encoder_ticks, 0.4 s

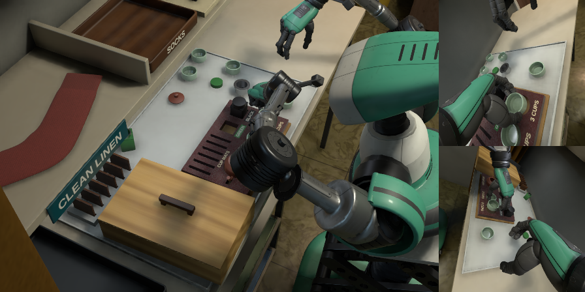R joints 11 78 44 120 114 -92 -22, 413 -322 959, 0 1 -100, 58 82 0, 62, tips 15 8 125, 24 85 125, 6 85 125, -10 40 66, -21 39 60. L joints 148 17 -110 117 90 -43 56, 429 -122 878, 0 -1 -100, -65 76 -1, 44, tips 15 -16 125, 24 -74 125, 6 -75 125, -10 -43 56, -22 -42 51. Torso joints 103. Base. Camera 202 840 1866, 24 -61 -76, -93 -36 0
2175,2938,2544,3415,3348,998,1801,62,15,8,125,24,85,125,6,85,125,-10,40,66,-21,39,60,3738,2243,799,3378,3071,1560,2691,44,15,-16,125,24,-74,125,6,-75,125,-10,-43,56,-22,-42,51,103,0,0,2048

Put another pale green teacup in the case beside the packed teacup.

2175,2938,2544,3415,3348,998,1802,62,15,8,125,24,85,125,6,85,125,-10,40,65,-21,39,59,3716,2238,785,3376,3045,1577,2705,29,15,-31,123,23,-66,124,6,-68,123,-10,-43,56,-21,-42,51,103,0,0,2048
